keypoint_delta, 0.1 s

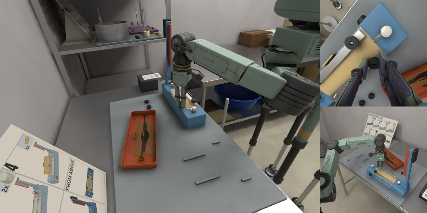R 75 376 609, 0 100 0, -47 0 -88, 22. Base. Camera 1281, -3 55 84, 100 6 0

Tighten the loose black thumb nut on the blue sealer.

R500500500491500480511500518 B500500500
